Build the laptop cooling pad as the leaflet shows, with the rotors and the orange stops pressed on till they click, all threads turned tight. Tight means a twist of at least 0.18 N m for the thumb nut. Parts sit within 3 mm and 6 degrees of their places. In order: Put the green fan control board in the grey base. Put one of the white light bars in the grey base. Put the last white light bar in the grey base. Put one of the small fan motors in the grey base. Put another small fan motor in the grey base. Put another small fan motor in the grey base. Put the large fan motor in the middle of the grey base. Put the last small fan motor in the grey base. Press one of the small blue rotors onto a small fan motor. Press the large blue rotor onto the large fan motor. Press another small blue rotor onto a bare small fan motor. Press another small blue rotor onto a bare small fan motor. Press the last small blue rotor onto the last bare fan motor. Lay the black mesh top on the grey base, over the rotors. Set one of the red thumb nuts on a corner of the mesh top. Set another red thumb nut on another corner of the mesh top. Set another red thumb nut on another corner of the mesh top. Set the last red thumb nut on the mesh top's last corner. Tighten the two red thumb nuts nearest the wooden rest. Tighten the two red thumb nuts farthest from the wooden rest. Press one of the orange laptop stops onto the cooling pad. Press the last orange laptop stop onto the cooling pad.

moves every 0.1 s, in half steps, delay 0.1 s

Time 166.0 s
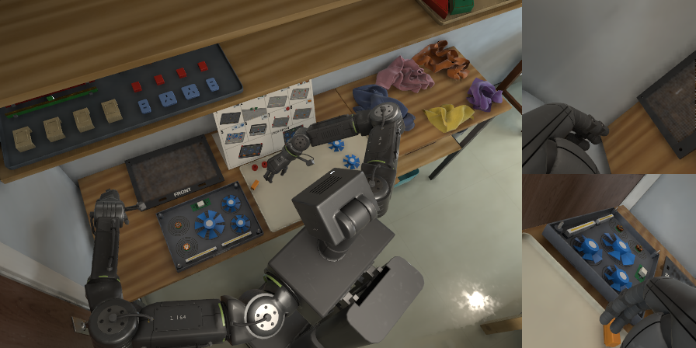C562 R529817420498600499413498451042t513512605i520567606m506567605r492534555l482532550e611734425 L403767361500600500550500413081t513510603i518411604m503410605r489410602l476412586e433707270

R604498597501520497500
R605500595501520497500
R608498591502522499500
R611500588502522499500
R613500586502522499500
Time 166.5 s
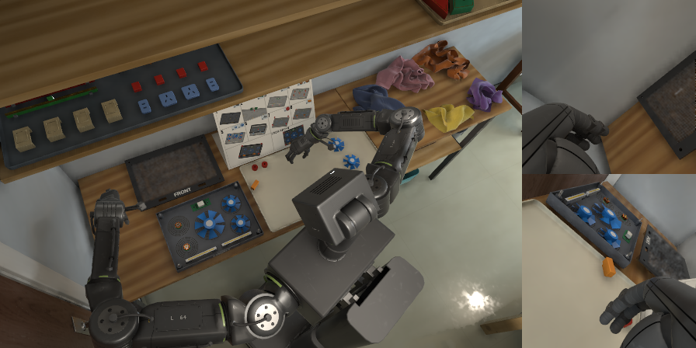C562 R551817441499600499406499465042t513512605i520567606m506567605r492534555l482532550e624732418 L403767361500600500550500413081t513510603i518411604m503410605r489410602l476412586e433707270

R614500583499520498500
R617498580499520498500
R618498577501520497500
R619500575501522497500
R619504573502522499500
